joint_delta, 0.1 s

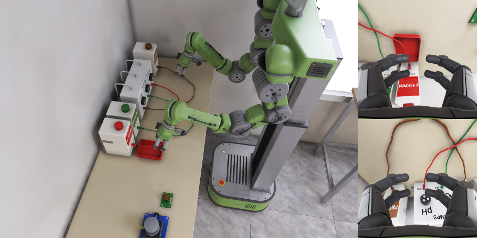R joints -1 -2 23 113 65 -154 -20, 494 -191 143, 32 0 -95, 6 100 2, 30, tips 19 -23 131, 18 23 131, -18 23 131, -18 -23 131. L joints 14 -23 67 77 135 127 32, 506 301 145, 32 7 -95, -3 100 6, 30, tips 18 23 131, 18 -23 131, -18 -23 130, -18 23 130. Torso joints 722. Base. Camera 292 981 1242, 11 -60 -79, -99 -17 -1

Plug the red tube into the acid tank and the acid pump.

R505479517513515486509500i500500500m500500500r500500500 L504483513511490511487501t500500500i500500500m500500500r500500500 B500500500
